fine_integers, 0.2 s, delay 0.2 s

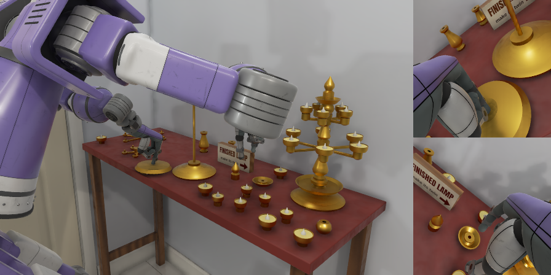R 497 -203 123, 0 0 -100, 99 10 0, 29, tips 17 17 125, 21 83 125, 5 40 64, -10 38 59. L 399 124 26, 1 0 -100, -100 0 -1, 0, tips 21 -44 80, 17 -47 124, 6 -43 74, -10 -40 67. Base. Camera -201 -783 431, 65 70 -29, 73 -68 1
49705,-20331,12260,21048,23315,-38,2900,1680,1742,12524,2110,8285,12531,503,3999,6432,-1030,3792,5890,39858,12434,2623,-22216,22196,-114,0,2136,-4371,8037,1739,-4682,12401,619,-4332,7436,-973,-3995,6653,0,0,0

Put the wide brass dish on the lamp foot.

49687,-20322,12261,21048,23315,-36,2926,1686,1761,12525,2115,8334,12569,503,4000,6423,-1034,3798,5892,39054,11584,2389,-22237,22247,-23,0,2163,-4390,8061,1765,-4679,12441,617,-4331,7426,-975,-3994,6642,-4,0,0
